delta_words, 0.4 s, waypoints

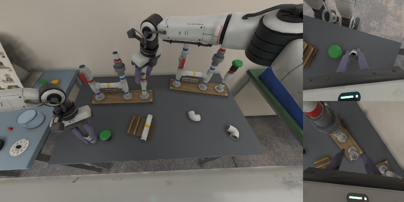R -44 406 442, -19 97 18, 68 0 74, 65. L -283 528 164, 11 97 -23, -89 0 -45, 25. Base. Head -2 54. Camera 571, 0 81 58, 100 0 0

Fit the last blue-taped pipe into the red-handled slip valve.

R up 2 away 1 L right 0 close 25 B500500500
